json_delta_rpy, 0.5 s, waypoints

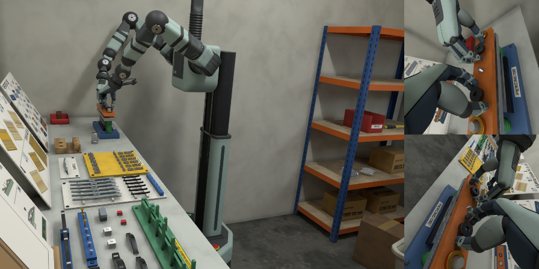R 471 -106 137, 0 0 -100, 28 96 0, 33, tips 12 16 105, 20 62 106, 5 62 105, -8 34 55. L 469 -5 138, 0 -1 -100, -62 78 0, 33, tips 13 -16 105, 20 -62 106, 6 -62 106, -8 -34 55. Base. Camera 734 1629 470, -41 -87 -26, -91 40 8

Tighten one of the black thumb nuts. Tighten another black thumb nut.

{"right": {"position": {"x": -0.5, "y": -1.1, "z": -0.5}, "rotation": {"roll": -0.1, "pitch": 0.3, "yaw": 56.8}, "thumb": {"thumb_x": 0.0, "thumb_y": -0.6, "thumb_z": 0.0}, "index": {"index_x": 0.0, "index_y": 0.1, "index_z": 0.0}, "middle": {"middle_x": 1.0, "middle_y": 0.0, "middle_z": 0.0}, "ring": {"ring_x": 0.0, "ring_y": -0.2, "ring_z": -0.2}}, "left": {"position": {"x": 3.7, "y": -1.6, "z": 0.0}, "rotation": {"roll": 0.1, "pitch": 0.3, "yaw": 56.6}, "thumb": {"thumb_x": 0.1, "thumb_y": -0.1, "thumb_z": 0.0}, "index": {"index_x": 0.0, "index_y": -0.1, "index_z": 0.0}, "middle": {"middle_x": 0.0, "middle_y": 0.4, "middle_z": 0.0}, "ring": {"ring_x": 0.2, "ring_y": 0.2, "ring_z": -0.4}}, "base": {"forward": 0.0, "left": -0.1, "turn_left": 0.0}}
